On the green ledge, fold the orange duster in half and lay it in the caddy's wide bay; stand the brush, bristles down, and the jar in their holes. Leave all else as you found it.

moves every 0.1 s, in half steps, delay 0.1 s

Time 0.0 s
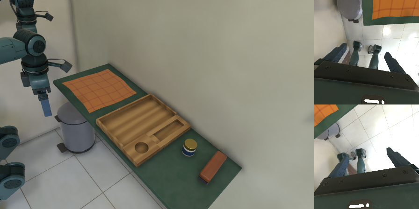C541 R420630387499600500547500412110e384570321 L379629468499600500547501412110e324584517

hold
B501499501
B503496504
B505492507
B507487510
B510483514
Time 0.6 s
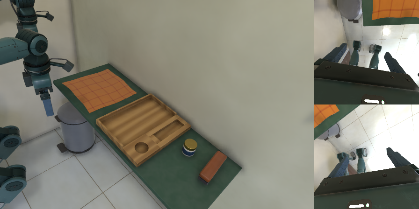C541 R422630387499600500548500412110e386570321 L381629468500600500548500412110e325584517

B513480517
B516477520
B517474523
B519471526
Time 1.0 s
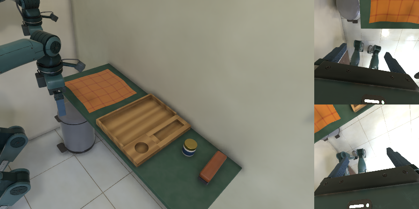C541 R431630389499600500552500415110e399570321 L386629467500600500553500415110e328584513

B520468528
B522466529
B523465530
B524464531
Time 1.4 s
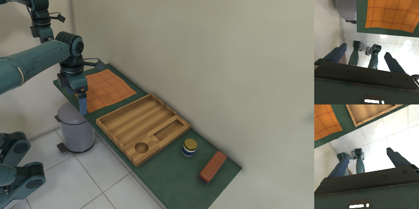C541 R447630392499600500559500419110e420570322 L395629466500600500560500420110e333584507

B524464532
B524463532
B524463532
B524464532
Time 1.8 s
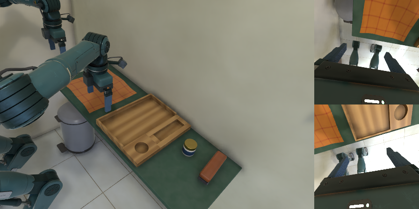C541 R464630398499600500566500425110e445570326 L406629467500600500567500426110e340584502

B523465531
B522467529
B521468528
B519471526
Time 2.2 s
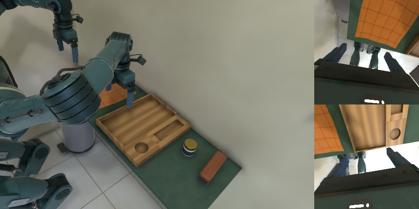C541 R480630405499600500573500432110e468570332 L416629468500600500574500433110e347584497

B516474523
B515476520
B513479517
B511484514
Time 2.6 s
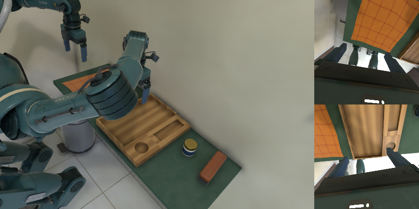C541 R492630412499600500578500437110e485570337 L423629470500600500579500438110e353584494

B508488511
B505492508
B503495504
hold
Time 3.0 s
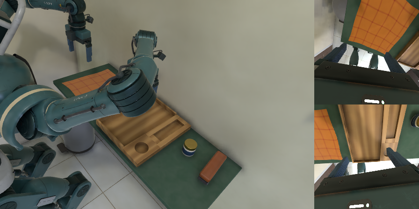C541 R498630416499600500580500440110e493570341 L427629471499600500581501441110e356584492

hold
hold
hold
hold
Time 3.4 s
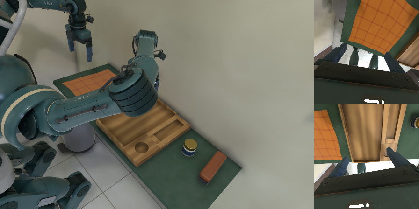C541 R498630416499600500580500440110e494570341 L427629471499600500581500441110e356584492

R503506491505504504460 L501518492500502500460
R505512481512508507460 L504536484500506500460
R509518469517512511460 L505544481500508500460
R511522464522516515460 L503544480500508500460
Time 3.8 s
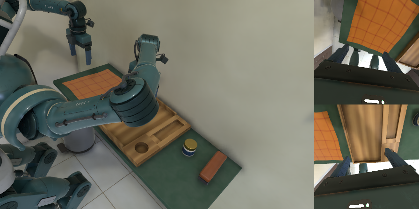C541 R499631413496600506578507437097e495573336 L428634469499600500579501439092e357585493

R515524461526516516460 L503546482500508500460
R515522461528516517463 L505546481500508500467
R517520461528516517500 L505548481500508500500
R516518463528514517500 L505546481500508500500
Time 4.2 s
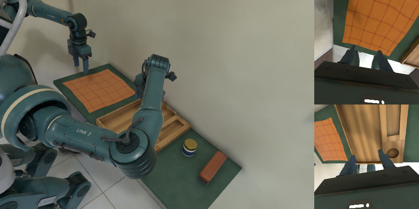C541 R502636404486595527567529432061e497593318 L429644465499600500575501434056e359590494

R516514468527512519500 L503548480500508500500
R518512470528512517500 L505546481501508498500e513514500
R517508472530512518500 L504546482498508499500e513514500
R518502475530510518500 L503544482500508500500
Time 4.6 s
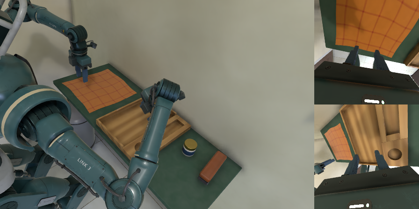C541 R506639398478584549556552435046e495629312 L429655461500600500571500429046e363594494

R521496484530506518500 L503540482500506500500
R520488492530504516500 L503534486500504500500
R519476513531500514500 L503520493500504500500
R514464537530494511500
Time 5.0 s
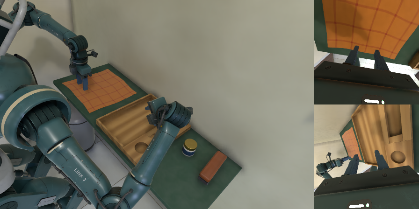C541 R510637395471567569545573448046e489648314 L430663457499600500568501426046e366598494

R503462565522488504500
R493464583511486498500e540436513
R485472580503488493500e539424510
R484484567498490493500
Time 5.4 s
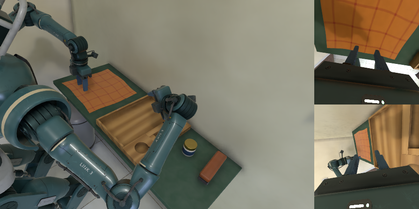C541 R510629410463557574547580463046e495642317 L430663457500600500567500426046e366598494

R483492556496492494500
R485498552494494493500
R479500563491494490500e529514577
R472506575485494488500e529530605
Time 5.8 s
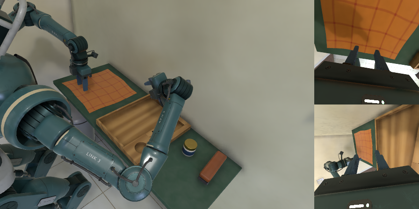C541 R506628422462562569554575462046e501631323 L430663457500600500567500426046e366598494

R463512587481494487500
R458516591478494483500
R456522588478496483500
R456528584476498485500
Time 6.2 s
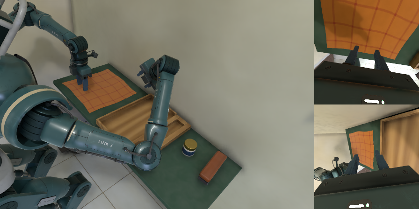C541 R498631441466575557564563455046e507635348 L430663457500600500567500426046e366598494

R453534581474500484500
R450538582474500484500
R452542576474502484500
R451546574474504484500
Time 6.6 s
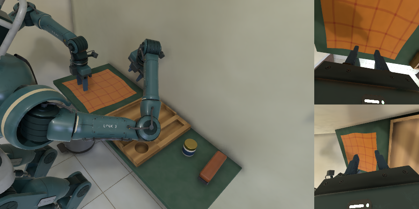C541 R488638460475588540570545445046e506632372 L430663457500600500567500426046e366598494

R450550571474506484500
R449552568473506486500
R448554566473508486500e453470587
R449556562473508486500e448460583
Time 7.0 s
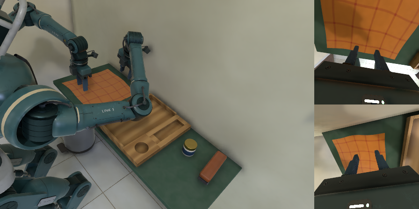C541 R477650475487597521572524435046e498629394 L430663457500600500567500426046e366598494

R453554557475510486500e438472581
R456548550479510488500e432486575
R468536535485506490500e441498555
R477526521489504494500e456500537
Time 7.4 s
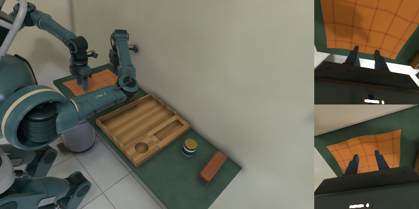C541 R467660487498600504568504427046e485623411 L430663457500600500567500426046e366598494

R489516511e478502518
Re496500505
R500500500
hold
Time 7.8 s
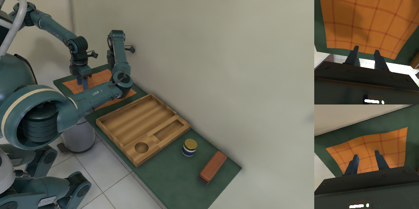C541 R465663489500600500568500426046e479623416 L430663457500600500567500426046e366598494

R500504500 L500504500
R501518503 L500518504
R502534505 L502534507
R500542504 L501542509500498500500
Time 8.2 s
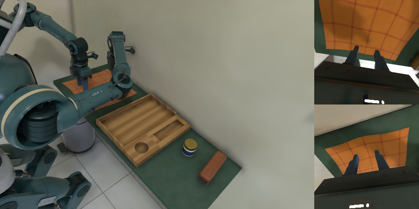C541 R465666489500600500568500426046e479623416 L430666457500600500567500426046e366599494

R501542503 L500542504
R500534500 L499534502
R500526500 L500526500
R500514500 L500514500
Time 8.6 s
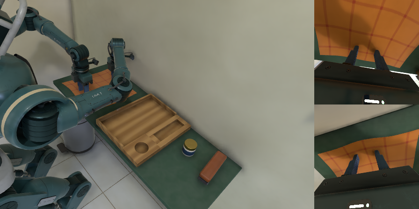C541 R465674490500600500568500426046e478627416 L430674458500600500568500426046e367603495

hold
hold
R500506500497500501490 L500506500498500499490
R500504500497500501490 L500504500498500499490
R500504500500500500490 L500504500499500502490
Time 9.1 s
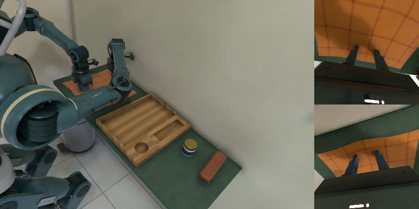C541 R465674490500600500568500426046e478628416 L430674458500600500568500426044e367604495

R503504499500500500490 L501504498500500500490
R503504499500500500490 L501504498498500499490
R499504502500500500490 L500504500498500499490
R499504502500500500490 L500504500500500500490
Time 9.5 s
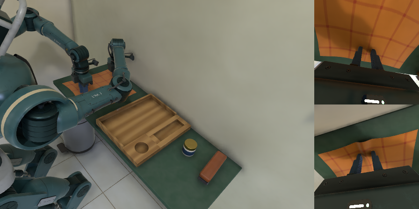C541 R466674490500600500568500426027e478628416 L430674458500600500568500426025e367604495

R500504500500500500490 L501504498500500500491
R500500500500500500491 L501502498500500500492
R500494500500500500495 L500494500500500500495
R500480500 L500478500
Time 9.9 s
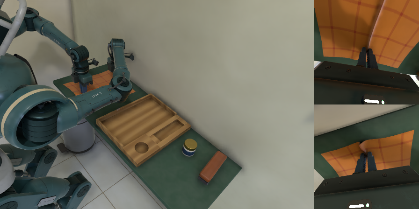C541 R465674490500600500568500426008e478628416 L430674458500600500568500427006e367604495

R500460500 L498458499
R500434500 L498434499
R498414499 L500414500e492456493
R498406499 L500406500e491450490
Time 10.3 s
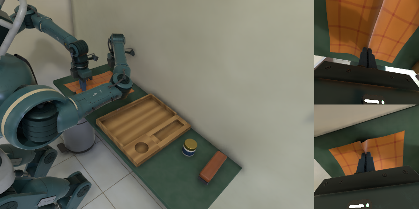C541 R466665490500600500568500426002e478623417 L430666458500600500568500427002e366600495

R500404500e491436507 L498406499e492452488
R500406500e490424505 L498410499499502502500e492456488
R500410500e486426503 L500412500
R500430500e484442503 L501430498
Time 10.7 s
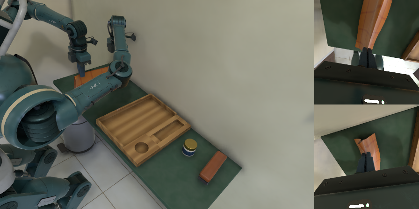C541 R465645490500600500568500426002e477609418 L430645459500600500568500426002e363590492

R500450500499498502500e487456500 L500452500
R500476500e494476500 L500478500
R500492500500500500500 L500494500
hold
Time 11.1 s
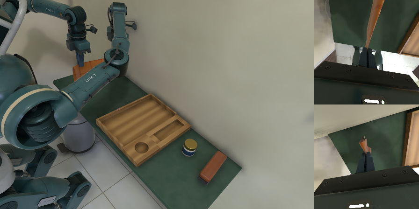C541 R465633490499600500568500427002e474600418 L430634458500600500567500426002e363584491

hold
hold
hold
hold
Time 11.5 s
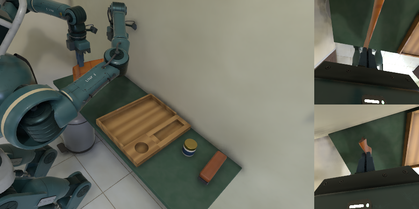C541 R465633490500600500568500427002e474600418 L430634458499600500567501426002e363584491

hold
hold
hold
hold
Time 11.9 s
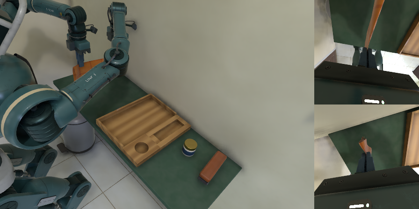C541 R465633490500600500568500427002e474600418 L430634458499600500567501426002e363584491

hold
hold
hold
hold
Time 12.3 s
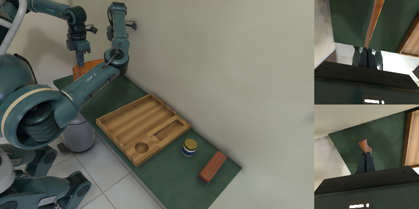C541 R465633490500600500568500427002e474600418 L430634458499600500567501426002e363584491

hold
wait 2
B499497500
B499492501
B498487501
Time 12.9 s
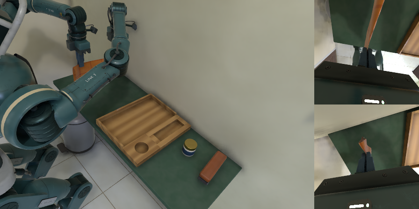C541 R466633489500600500568500427002e475600418 L431634458499600500567500426002e363584490

B497483502
B497479502
B496475503
B496471503
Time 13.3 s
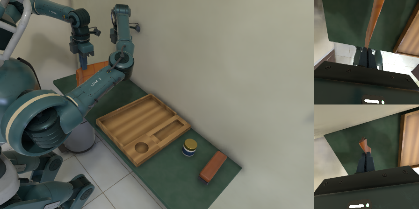C541 R471633484500600500568500427002e479600413 L436634453499600500568500427002e368584485

B495468504
B495466504
B494465504
B494464503
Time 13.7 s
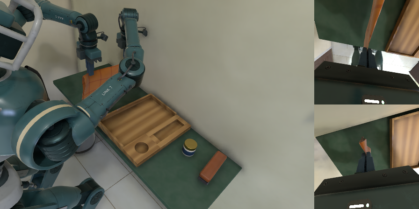C541 R480633475500600500569500428002e489600405 L445634443499600500569501427002e376584475

B494463504
B495463504
B495464504
B495466504
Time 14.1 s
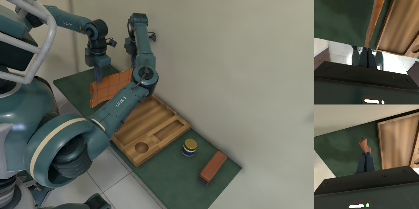C541 R490633464500600500570500429002e500600394 L456634432499600500570501428002e387584463

B495468503
B495470503
B496473503
B496477503
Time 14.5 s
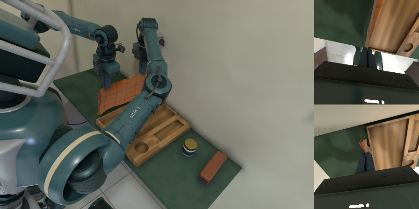C541 R499633455500600500571500429002e510600385 L465634423499600500570501429002e396584453

B497481502
B498485501
B499489501
L500500500
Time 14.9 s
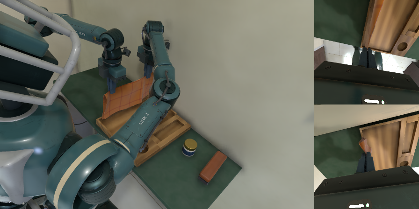C541 R505633450500600500571500430002e516600380 L471634418499600500571501429002e402584447

hold
hold
B500499500
hold
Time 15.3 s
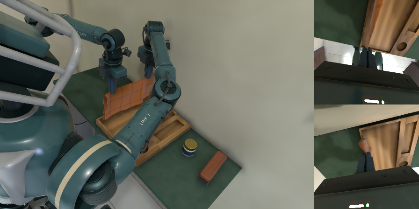C541 R505633450500600500571500430002e517600379 L471634417499600500571501429002e403584446

hold
hold
hold
hold
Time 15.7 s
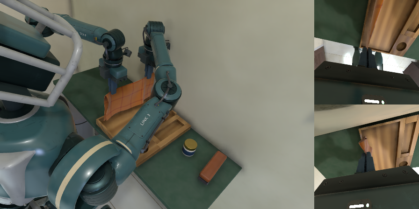C541 R505633450500600500571500430002e517600379 L471634417499600500571501429002e403584446

hold
hold
hold
hold
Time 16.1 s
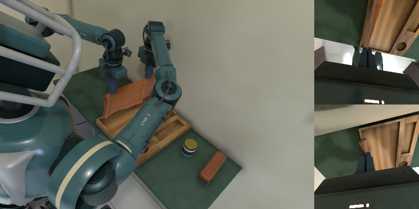C541 R505633450500600500571500430002e517600379 L471634417499600500571501429002e403584446

hold
hold
hold
hold
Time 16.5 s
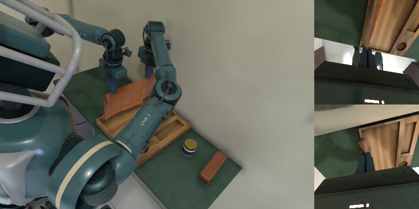C541 R505633450500600500571500430002e517600379 L471634417499600500571501429002e403584446

hold
hold
hold
hold
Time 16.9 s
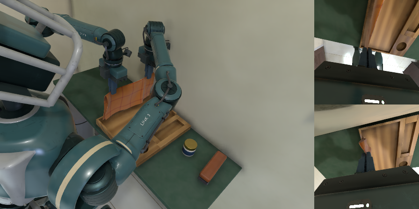C541 R505633450500600500571500430002e517600379 L471634417499600500571501429002e403584446

hold
hold
hold
hold
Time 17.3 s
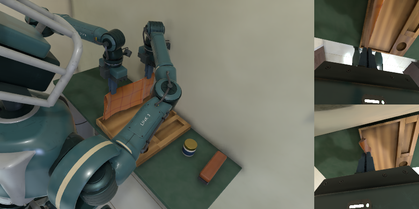C541 R505633450500600500571500430002e517600379 L471634417499600500571501429002e403584446

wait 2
R506520496503500503500 L506520496503500503500
R512542490508502507500 L510542491508500507500
R521554484511502511500 L516552485509500510500
R522556481513502511500 L520554482511502511500
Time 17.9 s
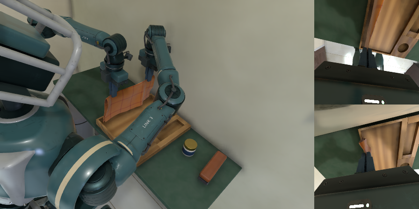C541 R506638449497600503571504430002e522603376 L472638416497600503571504429002e406585446

R524556477512502513500 L523554479513502511500
R527554474512502513500 L524554475512500513500
R529548473512500513500 L528550472512500513500
R529546473514500514500 L528546470515500512500
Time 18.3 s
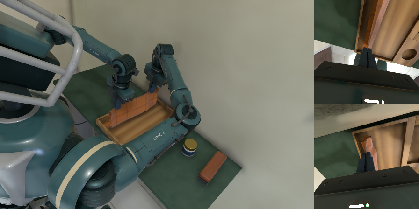C541 R511650444488599512569517430002e535614366 L477650412488599512569517430002e419588441

R530542471514500514500 L528542470515500512500
R530540471512500513500 L528538470512500513500
R530536471511500511500 L528536470510500512500
R530534471511500511500 L528536470511500511500
